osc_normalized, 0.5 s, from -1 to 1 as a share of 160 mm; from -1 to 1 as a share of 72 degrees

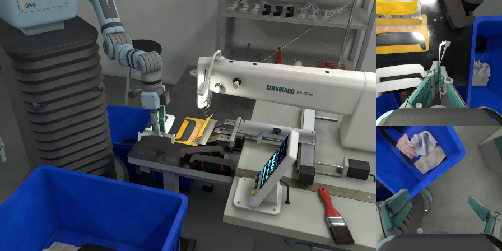R 429 -354 796, 0 0 -100, 0 -100 0, 120. L 514 167 754, 15 0 -99, 58 -81 9, 1. Camera 1398 -349 1467, -67 48 -56, 58 81 0

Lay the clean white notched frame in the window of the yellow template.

[0.000, 0.000, 0.000, 0.000, 0.000, 0.000, -1.00, -0.127, 0.225, 0.121, 0.126, -0.115, -0.391, 1.00]
